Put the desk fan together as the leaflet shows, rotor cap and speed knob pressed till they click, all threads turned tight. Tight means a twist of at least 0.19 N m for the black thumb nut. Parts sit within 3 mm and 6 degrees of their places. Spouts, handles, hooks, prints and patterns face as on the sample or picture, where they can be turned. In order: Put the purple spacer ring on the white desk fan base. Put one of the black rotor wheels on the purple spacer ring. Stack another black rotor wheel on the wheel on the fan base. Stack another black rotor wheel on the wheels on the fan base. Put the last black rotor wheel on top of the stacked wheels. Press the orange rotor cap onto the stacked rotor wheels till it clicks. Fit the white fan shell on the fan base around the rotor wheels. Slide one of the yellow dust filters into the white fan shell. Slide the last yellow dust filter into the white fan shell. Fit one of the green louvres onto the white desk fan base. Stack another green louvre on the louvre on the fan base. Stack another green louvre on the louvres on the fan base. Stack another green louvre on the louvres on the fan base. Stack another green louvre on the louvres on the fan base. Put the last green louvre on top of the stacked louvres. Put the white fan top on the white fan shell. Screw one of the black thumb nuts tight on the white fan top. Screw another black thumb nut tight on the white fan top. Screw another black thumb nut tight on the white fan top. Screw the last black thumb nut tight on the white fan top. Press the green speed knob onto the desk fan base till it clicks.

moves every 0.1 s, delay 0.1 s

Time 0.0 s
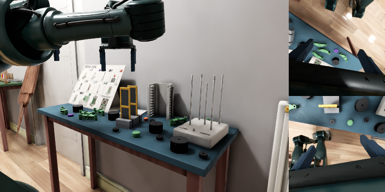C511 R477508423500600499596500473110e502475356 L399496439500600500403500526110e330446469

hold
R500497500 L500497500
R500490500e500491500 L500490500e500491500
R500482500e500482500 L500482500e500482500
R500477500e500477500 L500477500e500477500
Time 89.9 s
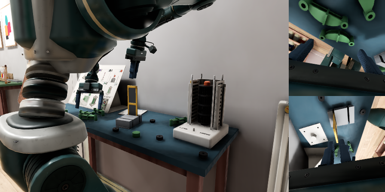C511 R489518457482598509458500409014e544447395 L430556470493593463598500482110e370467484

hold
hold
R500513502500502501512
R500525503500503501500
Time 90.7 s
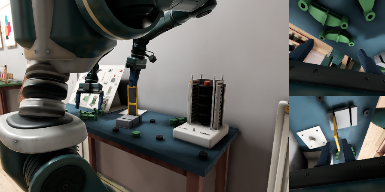C511 R489528458482598509456500410026e544452397 L430556470493593464598500482110e369468484

hold
hold
R500500500501500500474
hold
R501500500500500500500
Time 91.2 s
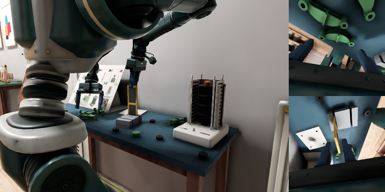C511 R489529458482598510456501410026e544453397 L430556470493593464598500482110e370468484

hold
R500500500
hold
hold
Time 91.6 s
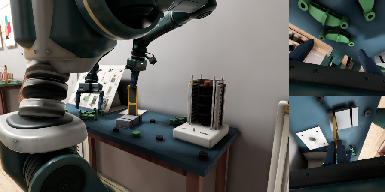C511 R489529458482598510456501410004e544453397 L430556470493593464598500482110e370468484

hold
R500488500
R500473500500501500500
R503456499500505500500
R505446497500509500500
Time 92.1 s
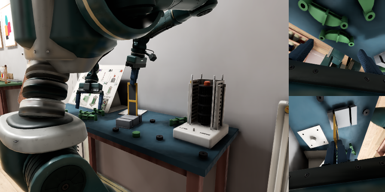C511 R489523458482598510455500410004e545450396 L430556470493593464598500482110e370468484

R512443494500514500500
R519446490500518500500
R527450486500522500500e510467469
R532455482499524500500
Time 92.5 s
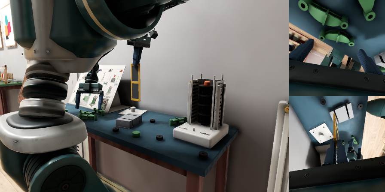C511 R494500456484598514439501421004e547437388 L430556470493593464598500482110e370468484

R536461479499526500500
R540465478500527500500
R542469476500528500500
R544472475499529500500
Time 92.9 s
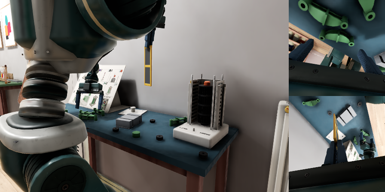C511 R509482447490598519414501450004e553426372 L430556470493593464598500482110e369468484

R545475475499529500500
R545477475500529500500e504488461
R546479473500529500500
R547481472499529500500
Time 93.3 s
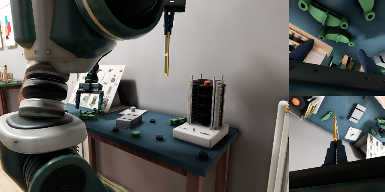C511 R529471437498598521400500491004e556421355 L430556470493593464598500482110e369468484

R549483472499528500500
R550485472499527499500
R550488470500526499500e501501470
R550494470500524500500e501503471
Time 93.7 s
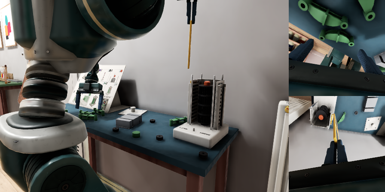C511 R549464425507598519405500532004e558420341 L430556470493593464598500482110e369468484

R547508472500521500500
R542520475499518500500
R527525484499513499500
R512521493500508499500
